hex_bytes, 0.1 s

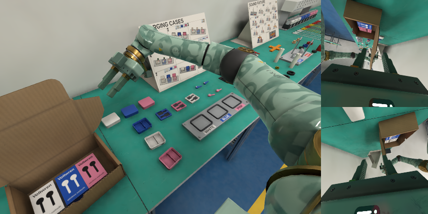R -171 295 388, -62 51 -60, 69 0 -72, 46. L -434 264 70, 62 51 59, -69 0 72, 46. Base. Camera 468, 0 69 72, 100 0 0

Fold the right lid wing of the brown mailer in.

8008008008008008009517B880F87880080080095E800800800
